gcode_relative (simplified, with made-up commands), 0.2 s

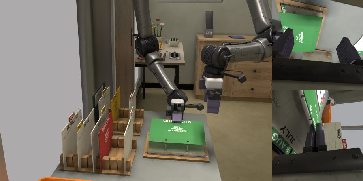R 357 -40 89, 98 -3 -19, 19 0 98, 1. L 472 69 216, 0 0 -100, 100 -3 0, 94. Camera 1449 -102 593, -94 -9 -32, -10 100 0

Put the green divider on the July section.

T1 G91 G1 X0.3 Y0.5 Z0.2 A0.2 B-0.1 C-0.2 S0.3
